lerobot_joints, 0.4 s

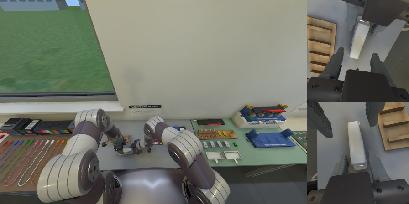R joints -37 52 48 72 -58 -39 7, 337 172 46, 1 68 -73, 100 0 2, 46. L joints 8 9 75 85 2 12 -95, 335 227 100, 1 -1 -100, -100 -8 0, 60. Torso joints 797. Base. Camera 23 -2 896, 71 -2 -70, -3 -100 0
{"right_j1.pos": -37.4, "right_j2.pos": 52.5, "right_j3.pos": 48.0, "right_j4.pos": 72.4, "right_j5.pos": -57.9, "right_j6.pos": -39.0, "right_j7.pos": 7.0, "right_grip.pos": 49, "left_j1.pos": 8.2, "left_j2.pos": 8.5, "left_j3.pos": 74.7, "left_j4.pos": 84.8, "left_j5.pos": 2.2, "left_j6.pos": 11.8, "left_j7.pos": -95.4, "left_grip.pos": 63, "t1.pos": 797.1, "forward.pos": 0.0, "left.pos": 0.0, "turn_left.pos": 0.0}

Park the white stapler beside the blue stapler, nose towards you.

{"right_j1.pos": -38.2, "right_j2.pos": 51.0, "right_j3.pos": 47.2, "right_j4.pos": 73.7, "right_j5.pos": -58.5, "right_j6.pos": -37.5, "right_j7.pos": 8.7, "right_grip.pos": 13, "left_j1.pos": 30.1, "left_j2.pos": 9.3, "left_j3.pos": 68.9, "left_j4.pos": 83.3, "left_j5.pos": 0.3, "left_j6.pos": 18.1, "left_j7.pos": -98.8, "left_grip.pos": 63, "t1.pos": 797.0, "forward.pos": -0.2, "left.pos": 0.0, "turn_left.pos": 0.0}
